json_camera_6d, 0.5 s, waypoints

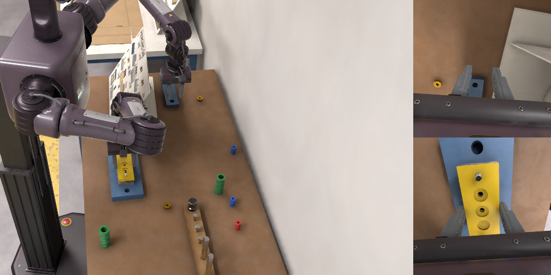R -292 94 1772, -9 71 70, -98 9 -20, 54. L -124 -166 1933, -8 71 70, -98 8 -20, 32. Base. Camera 1401, 8 -71 -70
{"right": {"position": [-0.292, 0.094, 1.772], "rotation": [0.205, 0.700, -0.684, -0.975, 0.085, -0.205], "gripper": 0.054}, "left": {"position": [-0.124, -0.166, 1.933], "rotation": [0.204, 0.699, -0.686, -0.975, 0.085, -0.204], "gripper": 0.032}, "base": [0.000, 0.000, 0.000]}

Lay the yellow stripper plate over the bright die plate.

{"right": {"position": [-0.292, 0.094, 1.773], "rotation": [0.205, 0.701, -0.683, -0.975, 0.085, -0.205], "gripper": 0.069}, "left": {"position": [-0.124, -0.166, 1.932], "rotation": [0.204, 0.699, -0.685, -0.975, 0.085, -0.203], "gripper": 0.032}, "base": [0.000, 0.000, 0.000]}
